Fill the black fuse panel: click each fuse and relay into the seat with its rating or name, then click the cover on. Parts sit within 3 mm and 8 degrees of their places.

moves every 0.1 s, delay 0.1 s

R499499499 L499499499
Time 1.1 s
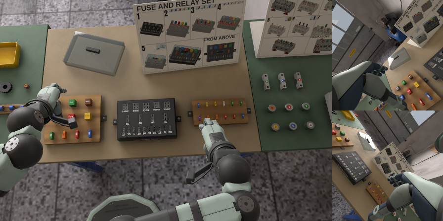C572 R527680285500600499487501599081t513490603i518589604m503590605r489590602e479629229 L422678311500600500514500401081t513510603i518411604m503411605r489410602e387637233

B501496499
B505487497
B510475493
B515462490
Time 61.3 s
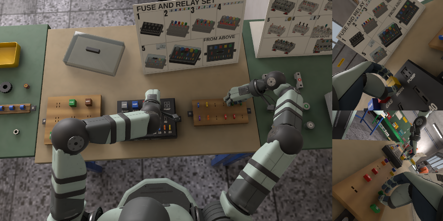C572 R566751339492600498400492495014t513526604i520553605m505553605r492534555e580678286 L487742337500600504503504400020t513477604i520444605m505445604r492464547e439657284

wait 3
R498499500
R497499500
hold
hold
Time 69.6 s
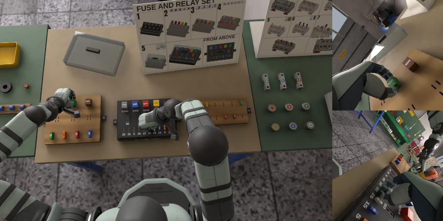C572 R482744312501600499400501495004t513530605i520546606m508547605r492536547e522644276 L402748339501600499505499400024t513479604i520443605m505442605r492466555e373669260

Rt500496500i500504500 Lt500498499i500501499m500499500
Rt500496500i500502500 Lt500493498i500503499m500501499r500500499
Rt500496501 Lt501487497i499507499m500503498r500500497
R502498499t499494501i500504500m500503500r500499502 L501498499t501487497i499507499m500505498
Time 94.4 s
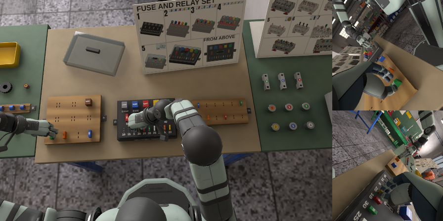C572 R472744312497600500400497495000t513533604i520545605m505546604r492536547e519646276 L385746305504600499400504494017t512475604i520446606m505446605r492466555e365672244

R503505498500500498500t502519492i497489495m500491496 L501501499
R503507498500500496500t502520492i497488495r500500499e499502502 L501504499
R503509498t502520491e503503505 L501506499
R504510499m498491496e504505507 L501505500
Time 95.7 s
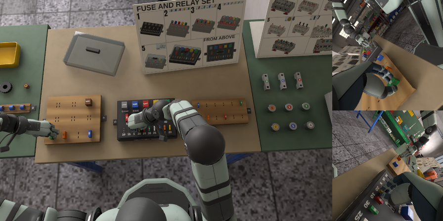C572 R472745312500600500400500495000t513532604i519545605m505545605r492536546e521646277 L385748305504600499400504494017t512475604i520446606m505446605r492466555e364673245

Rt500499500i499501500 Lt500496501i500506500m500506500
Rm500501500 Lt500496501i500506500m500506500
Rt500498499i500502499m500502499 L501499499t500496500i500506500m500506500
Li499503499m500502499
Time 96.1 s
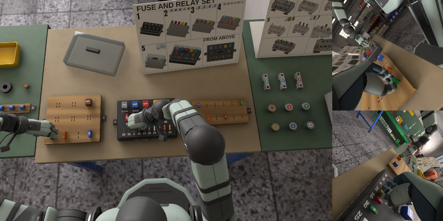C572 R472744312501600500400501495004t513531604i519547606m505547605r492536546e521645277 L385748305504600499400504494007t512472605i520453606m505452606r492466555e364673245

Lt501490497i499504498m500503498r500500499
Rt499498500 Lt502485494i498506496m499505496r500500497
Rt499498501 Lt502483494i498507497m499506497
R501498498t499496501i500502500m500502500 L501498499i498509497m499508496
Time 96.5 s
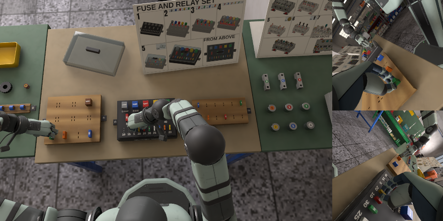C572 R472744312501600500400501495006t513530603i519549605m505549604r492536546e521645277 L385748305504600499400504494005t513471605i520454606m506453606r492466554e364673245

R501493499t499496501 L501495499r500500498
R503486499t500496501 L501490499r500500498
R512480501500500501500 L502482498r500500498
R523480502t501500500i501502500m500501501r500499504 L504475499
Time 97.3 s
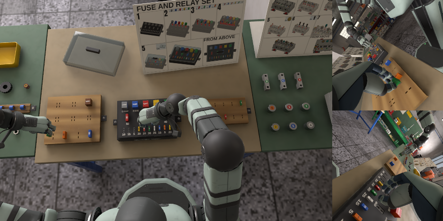C572 R485736314498600500400498495013t513526604i520552605m505552605r492535551e531641273 L389735306504600499400504494004t513470605i520454606m505453605r492466549e367667243

R551500508499500502500 L550495508
R551500508 L551498509
R551499509500500501500 L551499509e505503519
R551499509500500501500 L552499509r500499499
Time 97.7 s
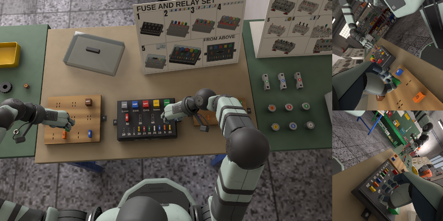C572 R507736318496600499400496496014t513526604i520552605m505553605r492534555e545642274 L409731310503600499400503494004t513470605i520454606m505453605r492465547e368667246

R551500508500500502500 L553499509
R551501508 L552499509
R548506508500500501500 L552499509
R541512507499500501500 L552499509
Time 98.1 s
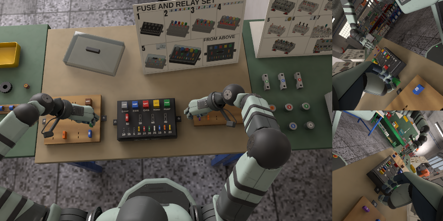C572 R528736322494600499400494496014t513526604i520552605m505553605r492534555e557645275 L431731314503600499400503494004t513470605i520454606m505453605r492464547e373666256

R527518504 L551500509
R515520502500500501500 L552500509
R505513500 L549501508e527500529
R501504499 L547502508
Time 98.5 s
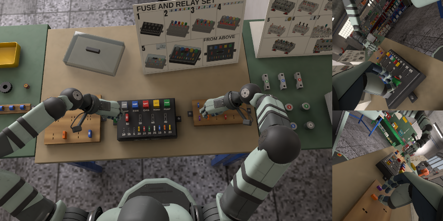C572 R541743324492600498400492496014t513526604i520552605m505553605r492534555e565652278 L453731319503600499400503494004t513470605i520454606m505453605r492464546e383663268

L539507506
L529512505
L517515502
L507513501
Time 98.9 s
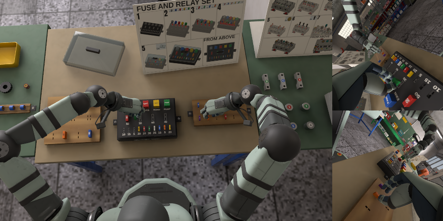C572 R542744324492600498400492496014t513526604i520552605m505553605r492534555e565653279 L470734322503600499400503494004t513470605i520454606m505453605r492464546e394664278

L502508499
hold
L499500499
hold
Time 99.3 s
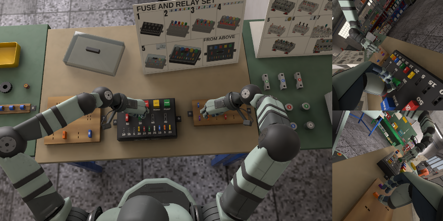C572 R541744324492600498400492496014t513526604i520552605m505553605r492534555e565653279 L472738322503600499400503494004t513470605i520454606m505453605r492464546e396665280

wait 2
R498499499 L498499499
L497499498t501484494i498509496m500507497
hold
L499500499
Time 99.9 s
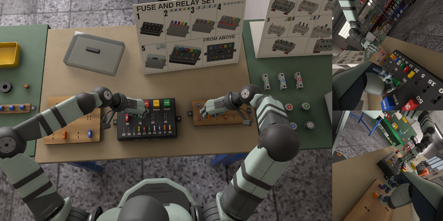C572 R541744324492600498400492496014t513526604i520552605m505553605r492534555e565653279 L471738323503600499400503494004t512470605i520454606m505453605r492464546e395665280

hold
hold
R499502498 L501501499501496500500
R499505498 L501503500501493500500
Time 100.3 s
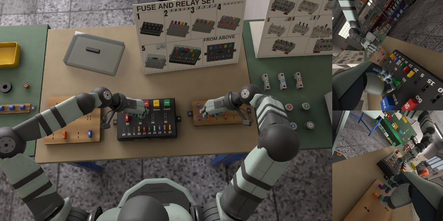C572 R541744324492600498400492496014t513526604i520552605m505553605r492534555e565653279 L471738323503600499400503494004t512470605i520454605m506453606r492464546e395665280

R499506498 L500505499
R499505499 L500506499
L500504499
hold
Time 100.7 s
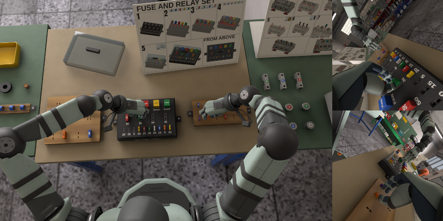C572 R541746324492600498400492496014t513526604i520552605m505553605r492534555e565654280 L472740323503600501401503488004t512470605i520454605m506453606r492464546e395666280

hold
Lt503484495
R500500499 L499501499t503481493i497510496m499509496
R500502499500499500500 L499504499t504475489i496514494m498512494
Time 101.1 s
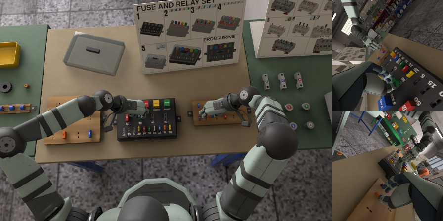C572 R541747324492600498400492496014t513526604i520552605m505553605r492534555e565654280 L472741323503600501401503488004t512470605i520454606m506453606r492464546e395666280

R499504499 L499507498t504474488
R499505499 L498509498
R499506499 L498510499
R499506500 L498511499
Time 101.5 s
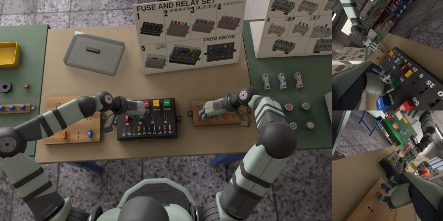C572 R541748324492600498400492495014t513526604i520552605m505553605r492534555e565655281 L472742323503600501401503488003t511469604i516454606m504453606r492464546e395667281

R499505500 L498512499
R500503500
L497508499
hold
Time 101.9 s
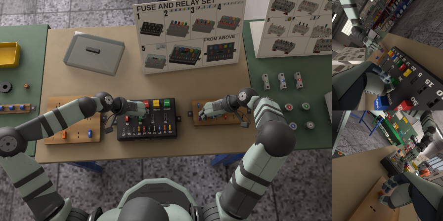C572 R541750324492600498400492495014t513526604i520552605m505553605r492534555e564656282 L472744323504600501401504489003t511469604i516454606m504453605r492464546e395668281

hold
R499500500 L499502500t504481492i501512495m501510495
Rm500499500 L500497500t501493498i501504499m501503499
Rt500503500i500497500m500496500 L500497500t500501500i499500500m499500500
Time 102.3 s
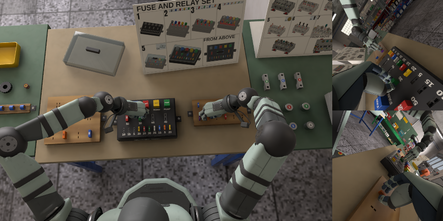C572 R541751324492600498400492495014t513526604i520552605m505553605r492534555e565656282 L472743323503600501401503488003t511470604i518454606m504453605r492464546e395667281

Li498499500m499499500
Rt500503500i500497500m500496500 Li499499500
Rt500503500i500496500m500496500 Lt500500499i499499500m500499500
Rt500503500m500496500 Lt500502499i499497499m499497499
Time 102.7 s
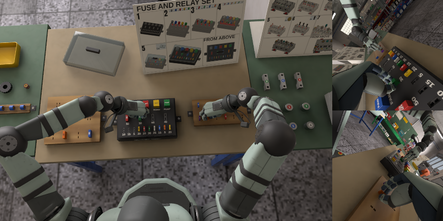C572 R541751324492600498400492495007t513529604i520549605m505548605r492534555e564656282 L472743323503600500401503488007t511472605i516452606m504451606r492464546e395667281

Ri500496500m500496500 Lt500504499i500494499m500495499r500501503
Rt500503500i500496500m500495500 Lt501504500i502495499m501496499r500502505
Rt500499500i500498500m501500500 Lt501502500i503497500m502498500r500502507
Rt500504499m500499499
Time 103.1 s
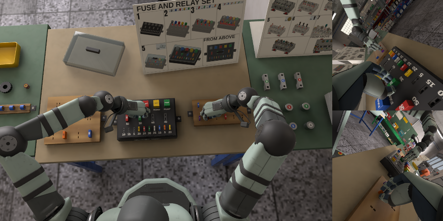C572 R541750324492600498400492495003t513530605i520546605m505545606r492534555e564656282 L472743323503600500401503488016t511475604i517447605m504447605r492466550e395667281

Rt501509497i499498499m500497498r500500498 Lt501499500i502500500r500500504
hold
R500499499t501509497i499497498m500495498r500500498 L500498499t501501501i501499500m500499500
R500495499r500500498 L499493499r500500501
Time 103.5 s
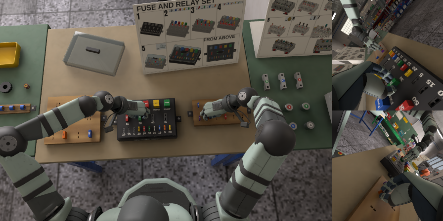C572 R541751324492600498400492495001t513532604i520546605m505545605r492534553e564656282 L472743323503600500401503488015t512475604i519447605m505447605r492466555e395667281

R499490499t500507498r500500498 L497486498
R499483498r500500498 L487483495m500499500e489497490
R496476498 L475485490500501500500
R488470496r500500498 L462491486
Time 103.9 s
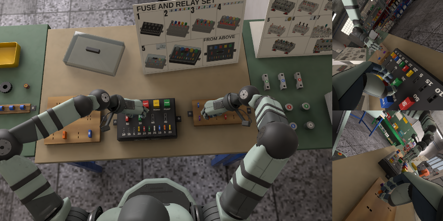C572 R541746324492600498400492495001t513531604i519546605m506545605r492534551e564654280 L468737322503600501401503488018t513476605i520446605m505446605r492466555e393665278

R478468495 L453496485500502500500
R466476493 L450499484
R456487491t501508498r500501498 L450500483499502500500
R451496490 L451501483499502500500
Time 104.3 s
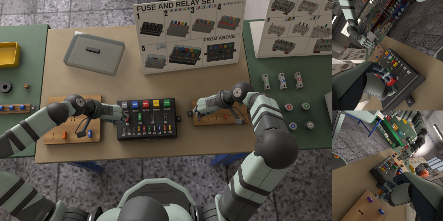C572 R530735322492600498400492495001t513531604i519546605m506545605r492534549e560647275 L449736316504600501401504491018t513476605i520446605m505445605r492466556e380665267

R450499490 L451501484
R450500490 L454503485500502500500e478512473
R450500490t500508497i500497499r500501499 L458506486
R450500489 L469512489
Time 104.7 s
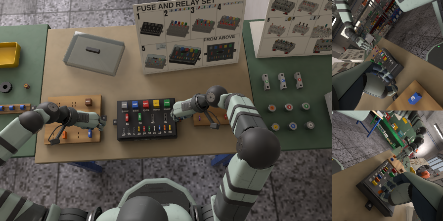C572 R509734319492600498400492495001t513532604i520546605m506545605r492535548e549643274 L429737309505600500400505493018t513476605i520446605m505445605r492466556e369669254

R451500490 L481515493499501501500
R452500490 L492511496
R452501490
R452502490
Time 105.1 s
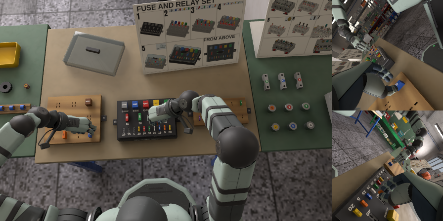C572 R487734315492600498400492495001t513532604i520546605m506545605r492536547e538642275 L422742307504600499400504494018t513476605i520446605m505445605r492466556e366673249

R455503491
R462508492
R473514494
R485516496
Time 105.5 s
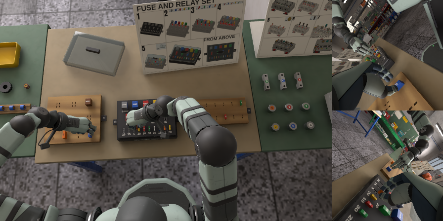C572 R469737312492600498400492495001t513532604i520546605m506545605r492536547e526643275 L422742307504600499400504494018t513476605i520446605m505445605r492466556e366673249

R494514497
R499508498
R501502498
hold
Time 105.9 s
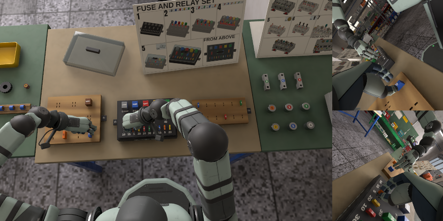C572 R466742311492600498400492495001t513532604i520546605m506545605r492536547e522646278 L422742307504600499400504494018t513476605i520446605m505445605r492466556e366673249

hold
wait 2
R502500500 L502499500
R503500500
L502499499
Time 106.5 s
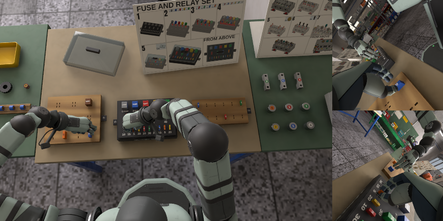C572 R467742311492600498400492495001t513532604i520546605m506545605r492536547e523646278 L422742307504600499400504494018t513476605i520446605m505445605r492466556e366673250

hold
hold
hold
R501500499501496499500t501512496i499495499m499493496 L501502499
R501501499502492499500t502516494i498493498m499491495 L501504500
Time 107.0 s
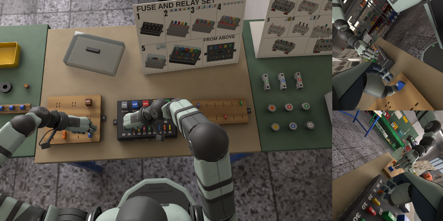C572 R467742311492600498400492495001t513532604i520546605m506545605r492536547e523646278 L422742307504600499400504494018t513476605i520446605m505445605r492466556e366673250

R500503500501493499500 L501506500
R501504500t501517493i498492497m498491495 L501505500
R501505499500500497500 L501505500
R502506498501501495500 L501505499
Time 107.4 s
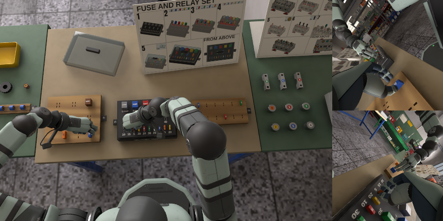C572 R467743312493600499401493486000t514532604i520546605m506544605r492536547e522647279 L422744307504600499400504494018t513476605i520446605m505445605r492466556e366673250

R502505499
hold
hold
hold
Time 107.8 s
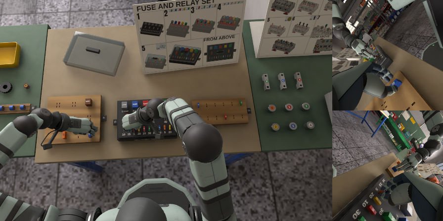C572 R467744311497600500401497487000t513533604i520546605m503544605r492536547e520647278 L422746307504600499400504494018t513476605i520446605m505445605r492466556e366674251

hold
R502506499500500498500t502519492i498491496 L501502500
R502508499500500496500t503521491i498490496m501490495 L501505500
R503510499t503521490 L501506500
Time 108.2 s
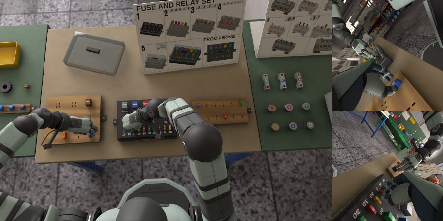C572 R467744311498600500401498486000t513533604i519546605m503544605r492536547e519647278 L422746307504600499400504494018t513476605i520446605m505445605r492466556e366674251

R504510499 L501505499
L501503499
hold
hold
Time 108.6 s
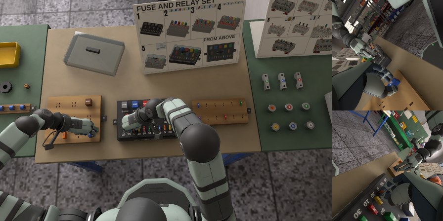C572 R467745311500600500401500486000t513533604i519545605m501544605r492536547e518648278 L422748307504600499400504494018t513476605i520446605m505445605r492466556e366674252

hold
R503503500t501511496i499495498m502493497 L501499501
R501499500t499500500i500499500m500499500 Lt500497500i500501500m500501500
R501498499t500499500i500501500m500501500 Lt500494500i500504500m500505500
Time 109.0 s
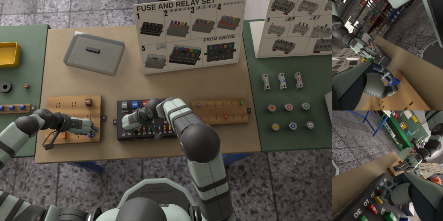C572 R467745311500600500401500486000t513532604i520546605m501544605r492536547e518648278 L422748307504600499400504494018t513476605i520446605m505445605r492466556e366674252

Lt500494500
Rt500500499i500501499m500501499 Lt500494500i500504500m500505500
Rt500499500i500501500m500501500 Lt500494500i500505500m500505500
Rt500498500i500503500m500503500r500499502 Lm500505500
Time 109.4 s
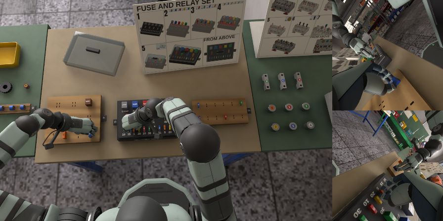C572 R467744311501600500401501487004t513531604i520548605m501546605r492536547e518647278 L422748307504600499400504494007t513470605i520450605m505450605r492466556e366674252

Rm501503500 Lt500497499i500501500m500501500
Rt500499500i500501500m501502500r500499502 Lt501491497i499502499m500502498r500500499
Rr500500502 Lt501485494i499504498m500504497r500500497
Rr500500501 Lt502484493i499507497m500507496
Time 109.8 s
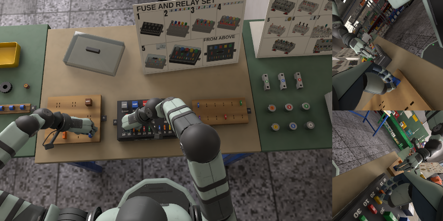C572 R467744311501600500401501487007t513529604i520550605m501549605r492535549e518647278 L422748307504600499400504494005t513469605i520451606m505451606r492466555e366674252

R501498499t500498500i500502500m500502500 Lt501485494
R501493499 L501496499i499508497m499508496r500500498
R503486500 L501491499r500500498
R511480503500501501500t500498500m501501500r500499501 L501482499r500500498
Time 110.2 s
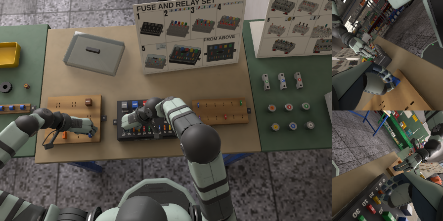C572 R467743311501600500401501487010t513528604i520551605m502550605r492535550e518646277 L422747307504600499400504494004t513468604i520451605m505451605r492466552e366674252

R521479507m502501500r500499503 L503475499
R534485512500501502500t500499501i500501500m502502500r500499504 L511469501m500508497r500500498
R543493517500502502500t500499501m502502500r500500504 L520468504
R548498519m502501500r500500503 L533476508
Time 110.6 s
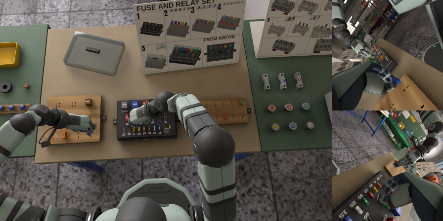C572 R477736315499600500401499488013t513527604i520552605m503552605r492534553e526643275 L425737308504600499400504494004t513468604i520451605m505451605r492466550e367671250

R548499519499501501500 L543486510t502485495r500499498
R548500519499501502500 L548494511e520493529
R547499519500502502500 L549498511
R548499519500502501500 L550499512
